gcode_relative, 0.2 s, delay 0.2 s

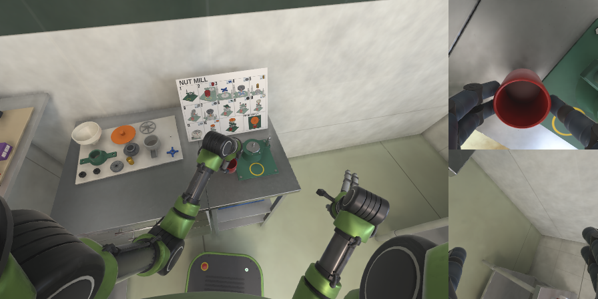R 387 -391 142, 69 -38 -62, 55 -30 78, 126, tips 0 -75 146, 12 74 147, -12 74 147. L 509 4 77, 1 0 -100, 74 -67 1, 49, tips 0 33 145, 12 -33 146, -12 -33 146. Base. Camera 101 5 813, 55 4 -84, 7 -100 0

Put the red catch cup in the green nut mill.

T1 G91 G1 X0.2 Y-0.3 Z-0.2
T2 G91 G1 X8.2 Y-35.6 Z-4.9 A0.5 B0.3 C-3.2 S34.5
